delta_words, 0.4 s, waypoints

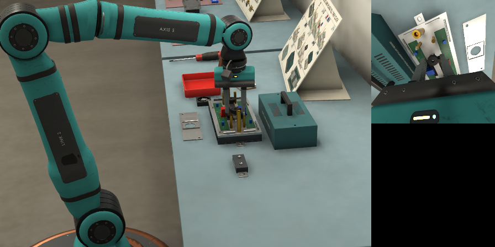R 104 711 1562, 0 100 0, -100 0 8, 34. Base. Camera 782, -2 43 90, 100 5 0

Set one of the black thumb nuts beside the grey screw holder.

R right 0 cw 58 B500500500
